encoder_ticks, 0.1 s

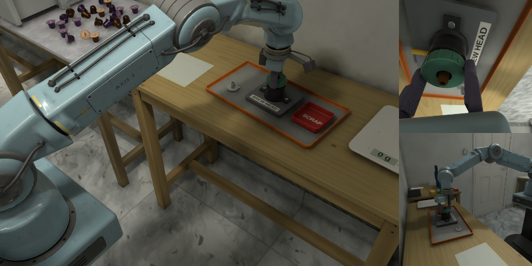R joints 16 67 15 52 -36 74 -130, 738 -116 83, -1 1 -100, -96 -30 1, 53. Torso joints 480. Base. Camera -9 -534 698, 53 50 -68, 65 -76 -6
2227,2812,2222,2641,1635,2895,565,53,480,0,0,2048

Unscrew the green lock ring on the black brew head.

2265,2833,2309,2619,1542,2913,318,43,482,0,0,2048
